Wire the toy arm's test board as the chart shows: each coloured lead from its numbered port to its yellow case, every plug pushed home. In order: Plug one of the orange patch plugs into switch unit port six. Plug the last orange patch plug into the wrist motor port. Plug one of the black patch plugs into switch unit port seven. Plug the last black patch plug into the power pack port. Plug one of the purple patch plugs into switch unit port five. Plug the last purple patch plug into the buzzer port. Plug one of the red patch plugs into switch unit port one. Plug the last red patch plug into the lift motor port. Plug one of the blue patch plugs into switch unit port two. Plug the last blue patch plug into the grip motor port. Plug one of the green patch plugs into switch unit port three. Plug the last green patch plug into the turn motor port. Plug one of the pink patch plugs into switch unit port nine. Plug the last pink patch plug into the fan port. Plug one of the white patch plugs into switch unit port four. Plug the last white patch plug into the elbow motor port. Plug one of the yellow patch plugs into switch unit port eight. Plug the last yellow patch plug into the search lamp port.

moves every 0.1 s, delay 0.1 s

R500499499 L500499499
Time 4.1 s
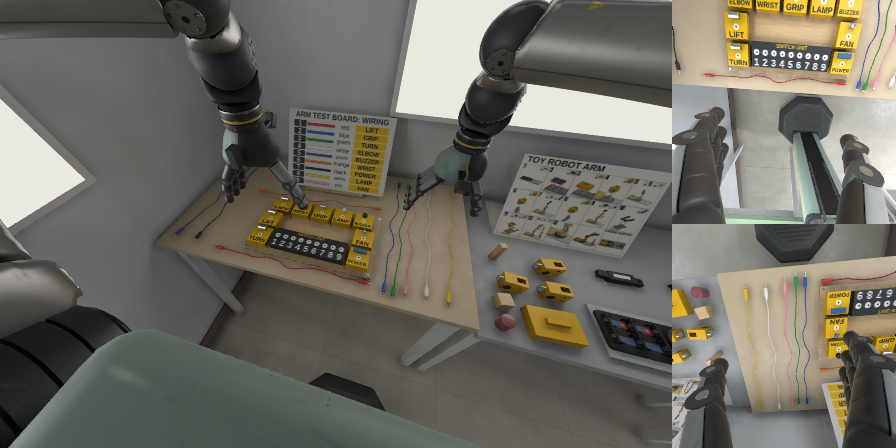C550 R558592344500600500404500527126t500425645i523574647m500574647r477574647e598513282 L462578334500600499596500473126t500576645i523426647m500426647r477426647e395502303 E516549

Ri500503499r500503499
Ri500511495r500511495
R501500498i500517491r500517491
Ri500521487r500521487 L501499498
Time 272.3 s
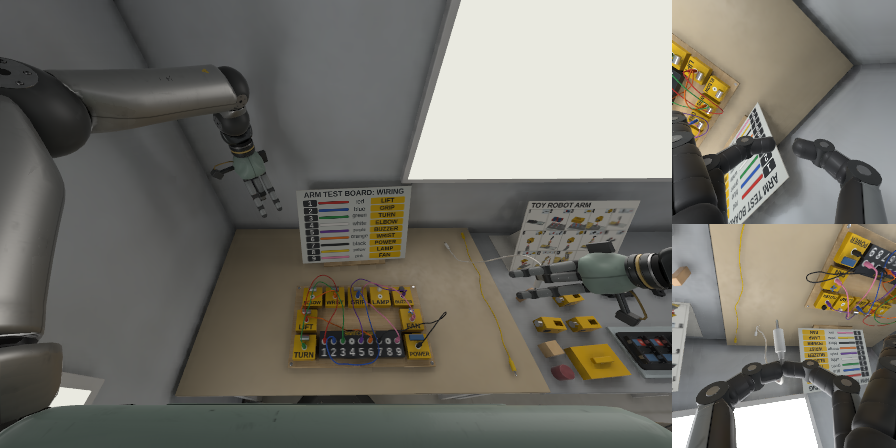C549 R619619317471584546408489462000t500490630i523603628m500505632r477604628e640556209 L437618380501600500443501582016t500518629i523397629m500484631r477397629e411528312 E500549

R481489516508496497500e503500507
R463509511e505501514
R451519509499501500500
R445524507497501500500
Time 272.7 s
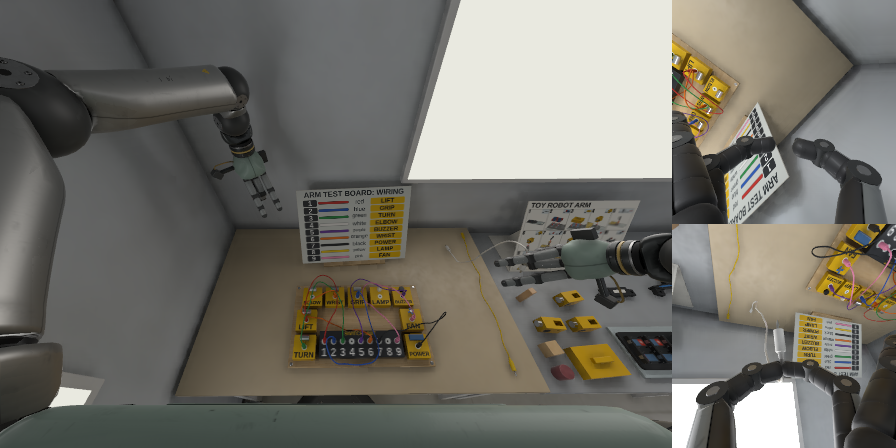C549 R609617324472580552410496457000t500490630i523603628m500505632r477604628e640557211 L437618380501600500443501582016t500518629i523397629m500484631r477397629e411528312 E500549

R443527504497501500500
R443529500498501500500
R445529496498501500500
R444530494497501500500
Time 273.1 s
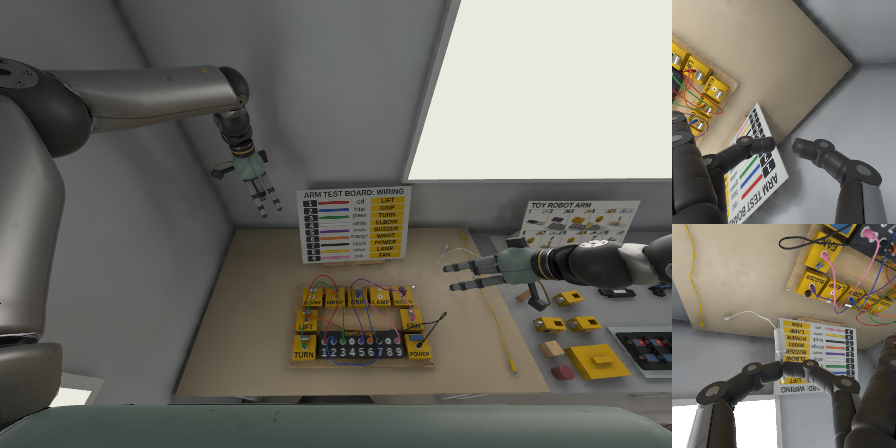C549 R585629325473583549409495458000t500490630i523603628m500505632r477604628e643555224 L437618380501600500443501582016t500518629i523397629m500484631r477397629e411528312 E500549

R444530493497501499500
R445529492497501499500
R444527489497501500500e488509565
R444524486497501500500e480511568
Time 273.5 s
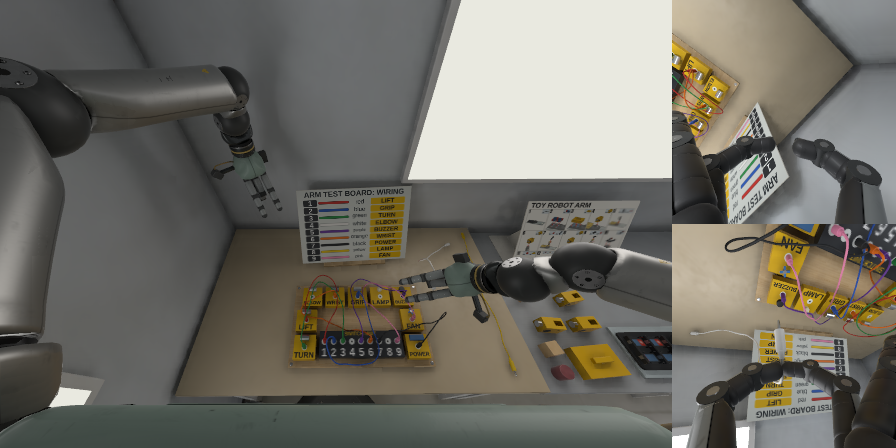C549 R561643323474585546409494460000t500490630i523603628m500505632r477604628e642557248 L437618380501600500443501582016t500518629i523397629m500484631r477397629e411527312 E500549

R444520482497501499500e473513572
R444517478497500499500e464516572
R443515475497500499500e452517575
R444515475497501500500e438516574
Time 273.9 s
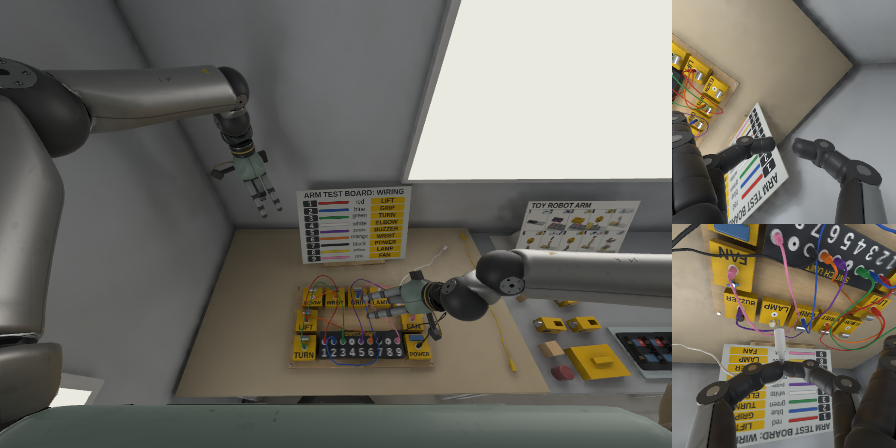C549 R538651315475587542408493461000t500490629i523603628m500505632r477604628e631563278 L438618380501600500443501582016t500518629i523397629m500484631r477397629e411527312 E500549

R443516475497501500500e423517571
R446519476497501499500
R454530479498501499500
R465542483498501500500
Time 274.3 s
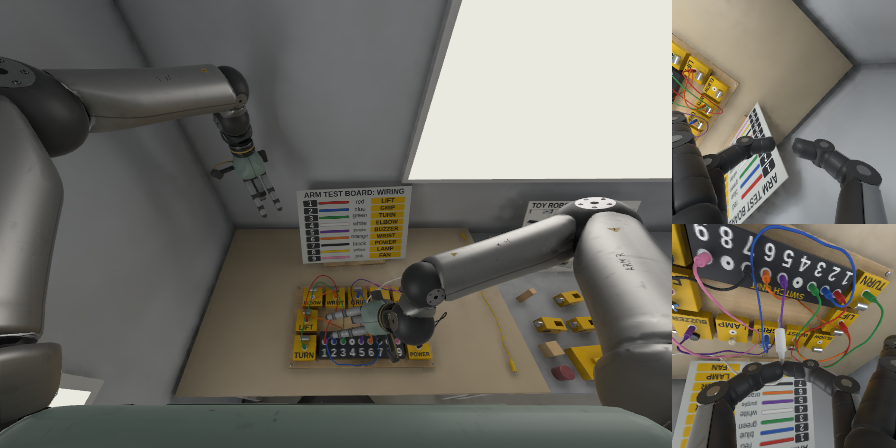C549 R515660305476589539408491463000t500490629i523603628m500505632r477604628e601571306 L438618380501600500443501582016t500518629i523397629m500484631r477397629e411527312 E500549

R482545489e487531495
R496540495
R502522500500500500500
R502507500
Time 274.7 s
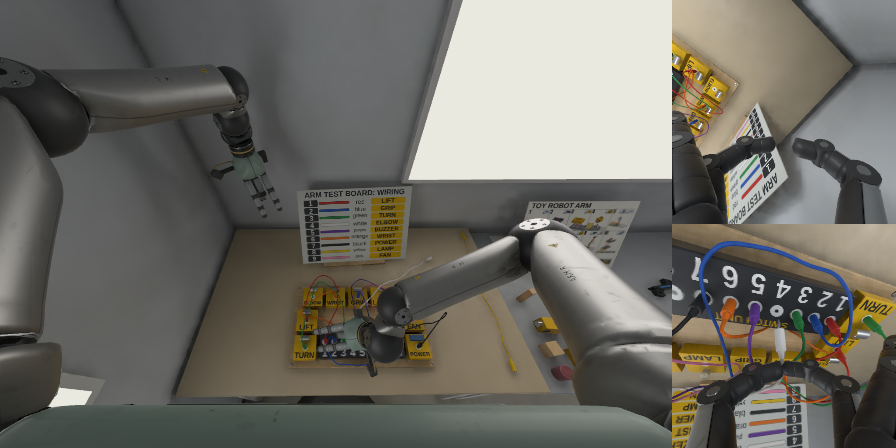C549 R508678301477590538407492464000t500490629i523603628m500505632r477604628e590584308 L438618380501600500443501582016t500518629i523397629m500484631r477397629e411527312 E500549

hold
hold
R500499499
hold
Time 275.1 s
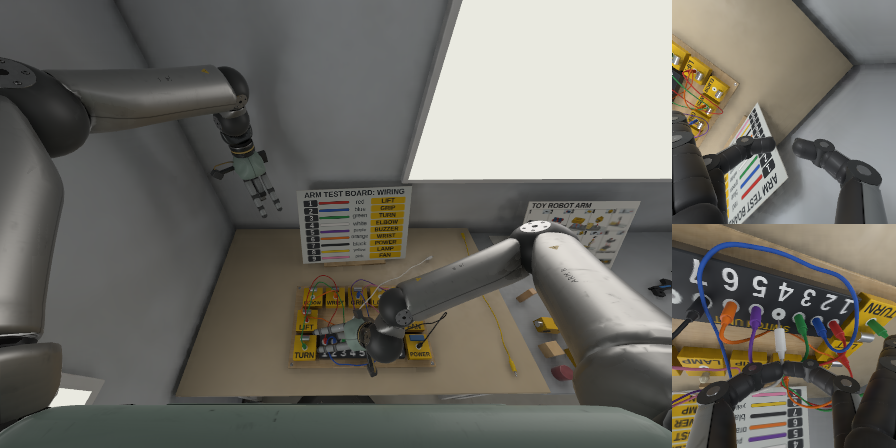C549 R508678302477590538407491464000t500490629i523603628m500505632r477604628e591585307 L438618380501600500443501582016t500518629i523397629m500484631r477397629e411527312 E500549

hold
hold
hold
R501499499
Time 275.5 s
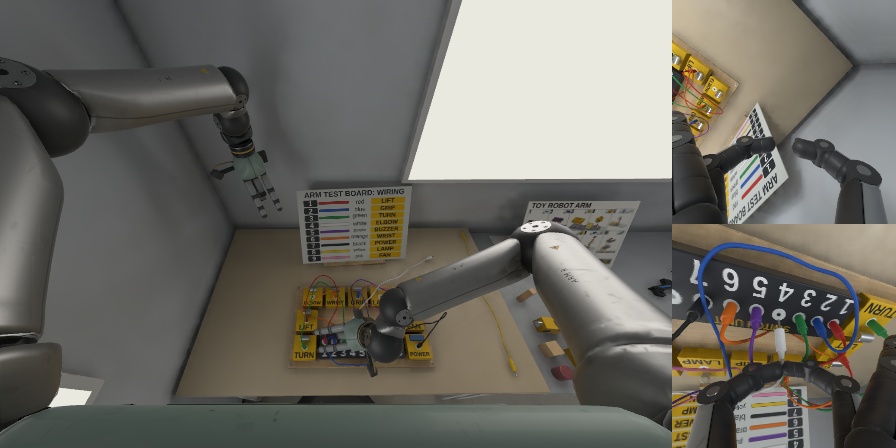C549 R508678302477590538407491464000t500490629i523603628m500505632r477604628e591585307 L438618380501600500443501582016t500518629i523397629m500484631r477397629e411527312 E500549

hold
hold
R500500499
hold
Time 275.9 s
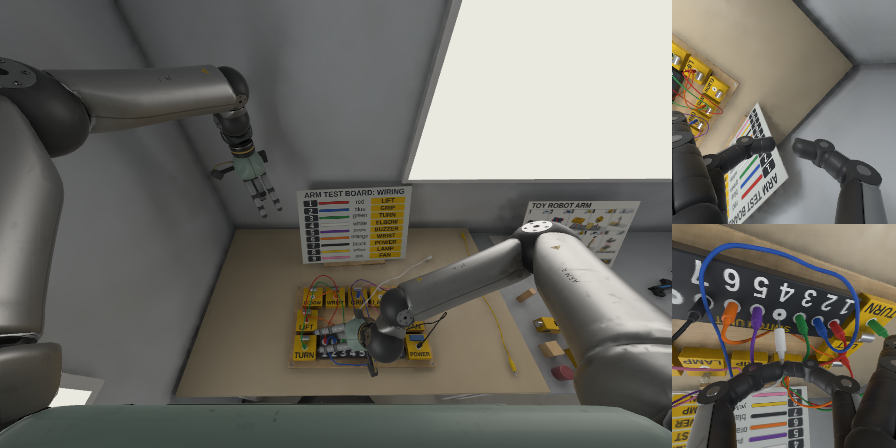C549 R508678302477590538407491464000t500490629i523603628m500505632r477604628e591585307 L438618380501600500443501582016t500518629i523397629m500484631r477397629e411527312 E500549

hold
hold
hold
hold
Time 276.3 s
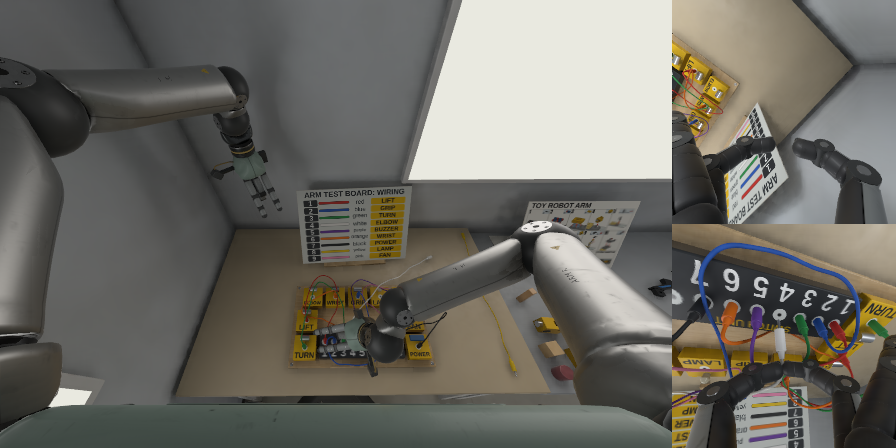C549 R508679302477590538407491464000t500490629i523603628m500505632r477604628e591585307 L438618380501600500443501582016t500518629i523397629m500484631r477397629e411527312 E500549

hold
hold
hold
hold
R500501496504500501500
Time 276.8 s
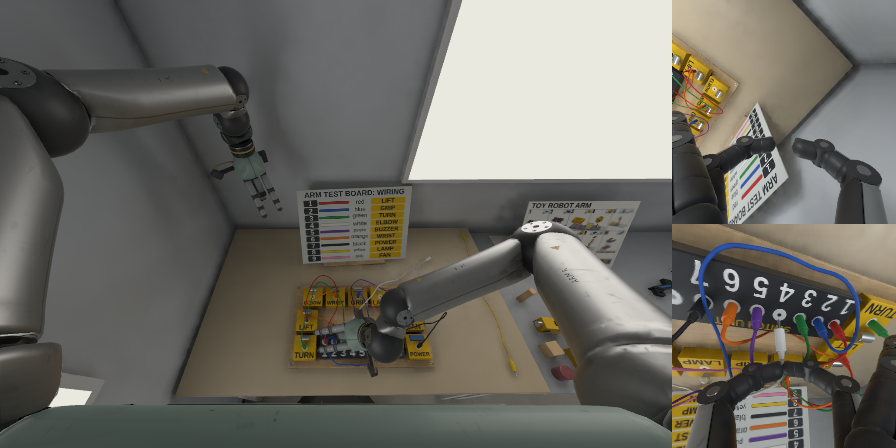C549 R508679302477590538407491464000t500490629i523603628m500505632r477604628e591585307 L438618380501600500443501582016t500518629i523397629m500484631r477397629e411527312 E500549

R500503493507500502500
R500505496505500501500
R499505502
R498505505501500500500
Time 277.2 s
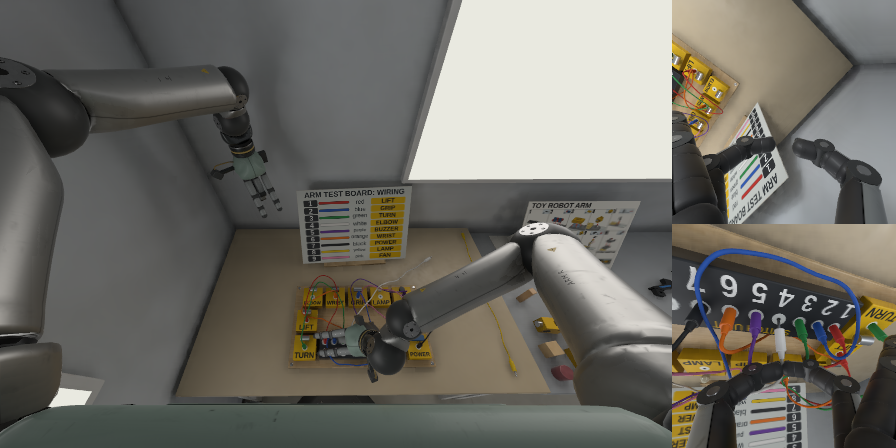C549 R508680300476587543407492463000t500490629i523603628m500505632r477604628e591586307 L438618380501600500443501582016t500518629i523397629m500484631r477397629e411527312 E500549

R498505505
R500504501
R501501497
R502498493
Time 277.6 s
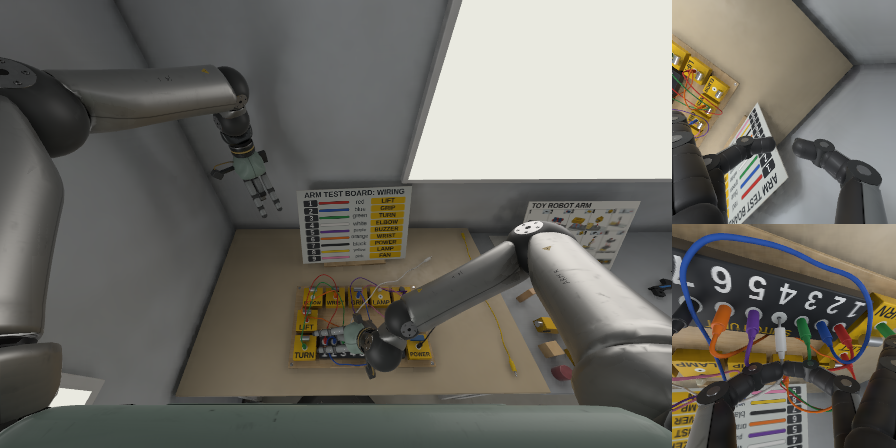C549 R507682302476587544407493463000t500490629i523603628m500505632r477604628e590585307 L438618380501600500443501582016t500518629i523397629m500484631r477397629e411527312 E500549

R502497490
R503498489501500501500
R503499490
R502500493501499500500
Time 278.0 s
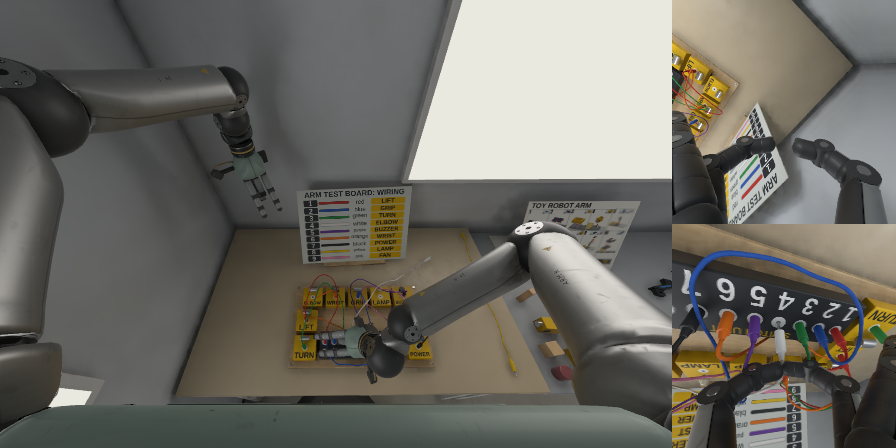C549 R508681300475586544407492464000t500490629i523603628m500505632r477604628e590585308 L438618380501600500443501582016t500518629i523397629m500484631r477397629e411527312 E500549

hold
R501501498
hold
hold
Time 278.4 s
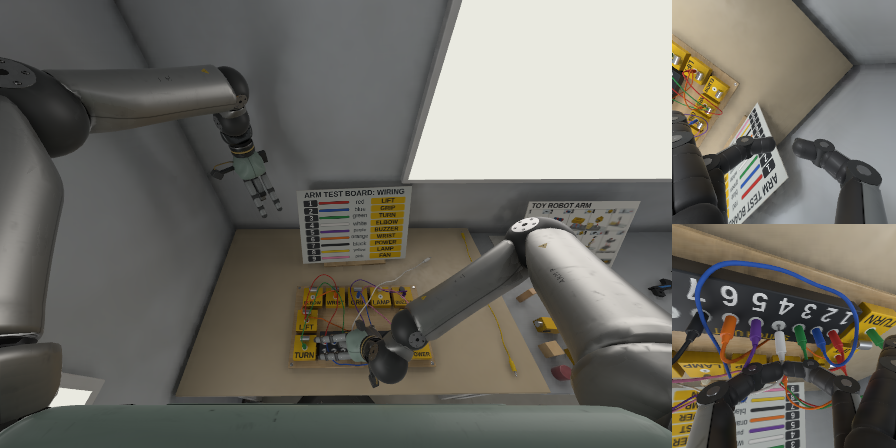C549 R509681298475586545408492463000t500490629i523603628m500505632r477604628e589584309 L438618380501600500443501582016t500518629i523397629m500484631r477397629e411527312 E500549

hold
R500502494502500501500
R503502491504500501500
R504505492
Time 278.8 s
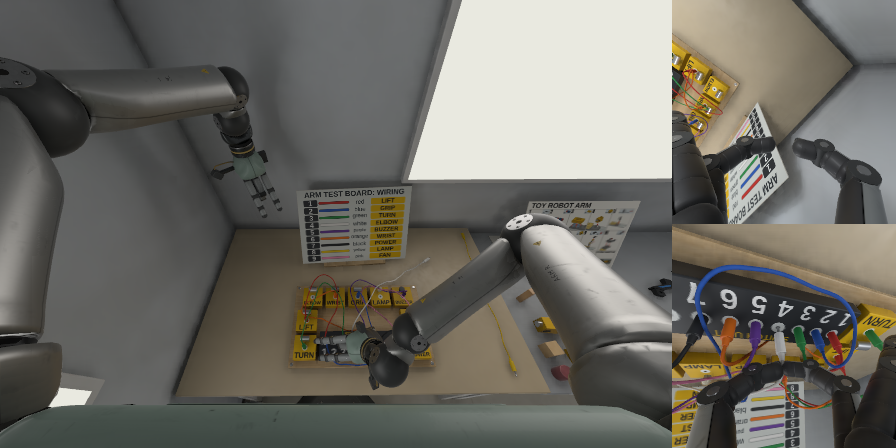C549 R508681297474585546408492462000t500490629i523603628m500505632r477604628e587583310 L438618380501600500443501582016t500518629i523397629m500484631r477397629e411527312 E500549

R503508495
R503510497e496504500
R502509498e504508496
R502509499e505509495
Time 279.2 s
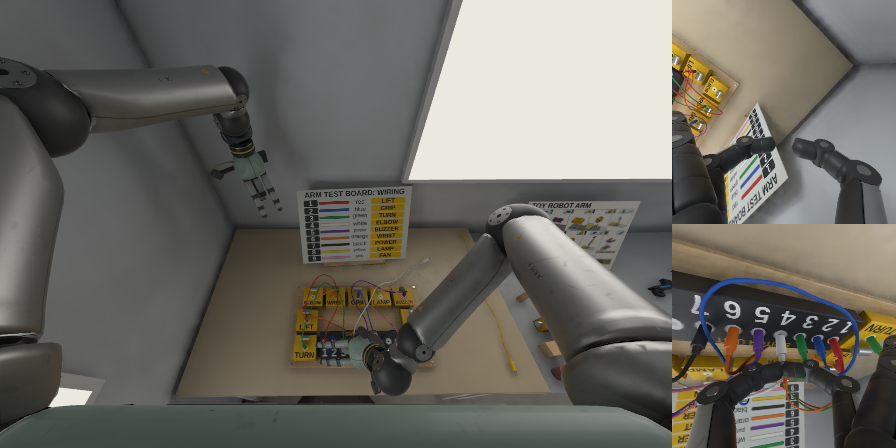C549 R510683296474584548408493462000t500490629i523603628m500505631r477604628e580580313 L438618380501600500443501582016t500518629i523397629m500484631r477397629e411527312 E500549

R501509500e501505498
R501508501
R500508501
R500508501
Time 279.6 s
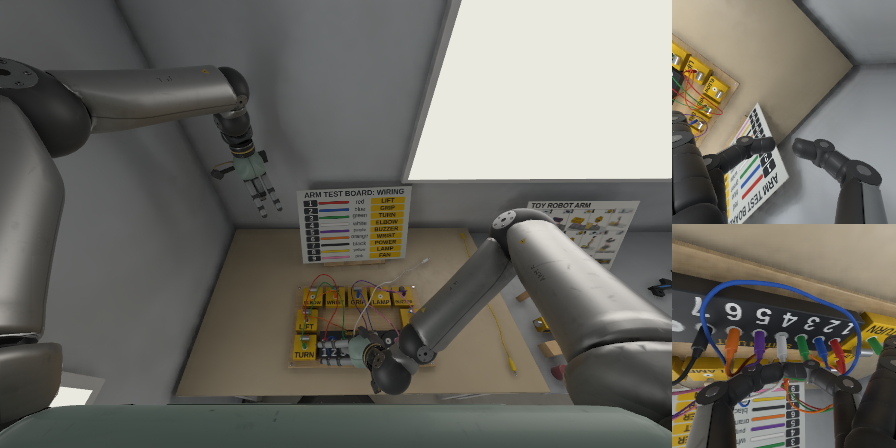C549 R510684296474584548408493462000t500491628i523603628m500505630r477604628e583582312 L438618380501600500443501582016t500518629i523397629m500484631r477397629e411528313 E500549

hold
hold
hold
hold
hold
